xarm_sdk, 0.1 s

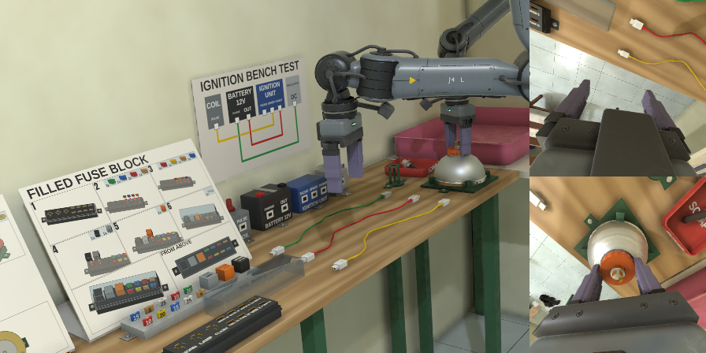R 281 -326 100, 0 0 -100, 73 -68 0, 56. L 337 317 196, 0 0 -100, 0 -100 0, 94. Base. Camera -175 1475 547, 50 -83 -25, -87 -49 -11
right.set_servo_cartesian([281.3, -326.2, 100.5, 179.9, 0.0, 46.8])
right.set_gripper_position(508)
left.set_servo_cartesian([337.0, 317.4, 195.5, 180.0, 0.0, 0.0])
left.set_gripper_position(850)
base.move(0.0, 0.0, 0.0)

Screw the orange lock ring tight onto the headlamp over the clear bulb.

right.set_servo_cartesian([280.9, -324.8, 98.5, 179.9, 0.0, 22.8])
right.set_gripper_position(424)
left.set_servo_cartesian([336.7, 318.1, 195.8, 180.0, 0.0, 0.0])
base.move(0.0, 0.1, 0.0)
